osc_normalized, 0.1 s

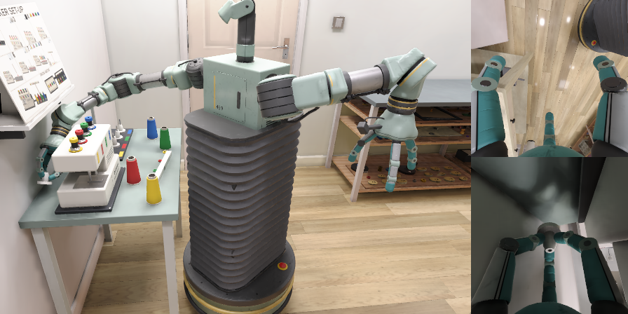R 639 -372 77, 61 45 -65, -16 87 46, 17, tips 0 -16 146, 15 8 146, -14 8 145. L 162 586 311, 0 0 -100, 0 -100 0, 142, tips 0 82 147, 71 -41 147, -71 -41 147. Base. Camera 939 796 698, -66 -59 -46, -68 73 3

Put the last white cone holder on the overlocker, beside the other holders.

[-0.028, -0.035, 0.007, 0.003, -0.035, -0.003, 0.96, 0.000, 0.000, 0.000, 0.000, 0.000, 0.000, 0.000, 0.000, 0.000, 0.000, 0.000, 0.000, 0.000, 0.000, 0.000, -1.00, 0.000, 0.000, 0.000, 0.000, 0.000, 0.000, 0.000, 0.000, 0.000, 0.000, 0.000, 0.000]
